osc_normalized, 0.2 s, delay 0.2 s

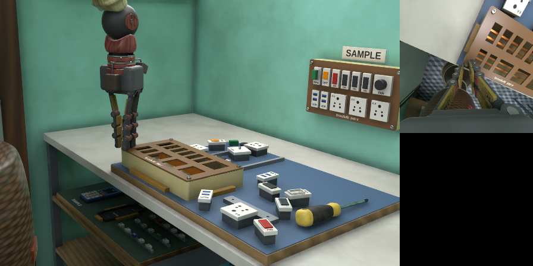R 388 260 84, 1 1 -100, 78 -63 0, 15. Camera 304 -818 380, 24 94 -25, 97 -24 2

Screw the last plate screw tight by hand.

[0.012, -0.002, 0.004, -0.002, 0.002, 0.507, 0.77]
